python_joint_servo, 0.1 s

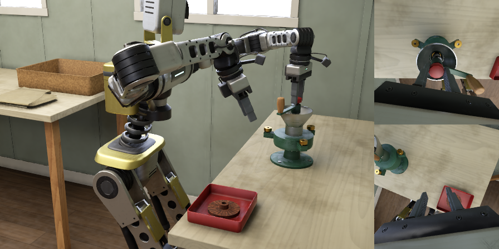R joints 129 55 -104 130 101 -72 -135, 379 -141 1064, 37 21 -91, 50 -86 0, 46. L joints 103 43 -87 94 100 -101 -143, 465 198 1029, 0 0 -100, -26 -97 0, 35. Torso joints 374. Base. Camera 638 -1287 1425, -34 88 -32, 93 36 0
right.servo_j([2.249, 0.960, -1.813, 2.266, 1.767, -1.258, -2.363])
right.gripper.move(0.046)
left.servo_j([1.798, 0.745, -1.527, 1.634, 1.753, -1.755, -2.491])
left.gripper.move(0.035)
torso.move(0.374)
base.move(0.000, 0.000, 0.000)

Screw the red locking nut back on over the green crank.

left.servo_j([1.795, 0.745, -1.526, 1.635, 1.751, -1.754, -2.509])
left.gripper.move(0.022)
